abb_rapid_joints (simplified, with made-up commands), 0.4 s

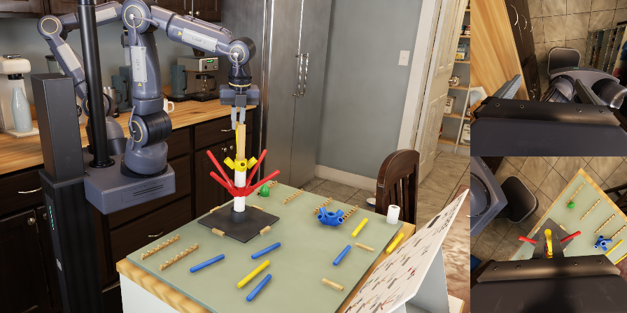R joints 81 -17 23 105 6 78 65, 225 -439 287, 10 15 -98, 82 -58 -1, 11. L joints -33 -18 -7 99 -21 107 22, 250 251 407, 0 0 -100, 0 -100 0, 110. Torso joints 586. Base. Camera -527 -1265 580, 63 70 -33, 75 -66 2
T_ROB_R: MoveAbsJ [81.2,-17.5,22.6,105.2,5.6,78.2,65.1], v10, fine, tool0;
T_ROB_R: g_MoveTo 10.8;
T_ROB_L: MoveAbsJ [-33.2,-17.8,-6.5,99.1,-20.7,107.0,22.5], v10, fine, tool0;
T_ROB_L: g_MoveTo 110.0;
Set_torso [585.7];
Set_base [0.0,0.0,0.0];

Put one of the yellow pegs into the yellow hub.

T_ROB_R: MoveAbsJ [81.6,-15.9,21.1,105.9,5.1,76.1,63.1], v50, fine, tool0;
T_ROB_R: g_MoveTo 0.0;
